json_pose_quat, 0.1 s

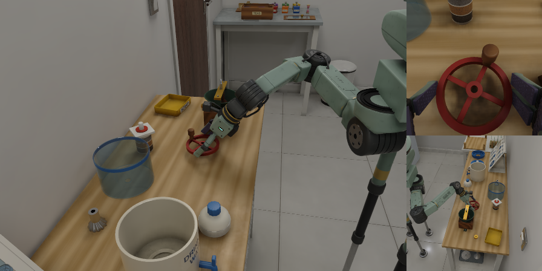R 715 -72 33, 62 -10 -78, -15 -99 1, 109. Base. Camera 573 771 623, 13 -83 -55, -99 -13 -5
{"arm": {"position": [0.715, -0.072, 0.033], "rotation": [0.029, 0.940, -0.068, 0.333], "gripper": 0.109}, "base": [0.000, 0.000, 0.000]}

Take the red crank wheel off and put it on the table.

{"arm": {"position": [0.714, -0.072, 0.021], "gripper": 0.099}}
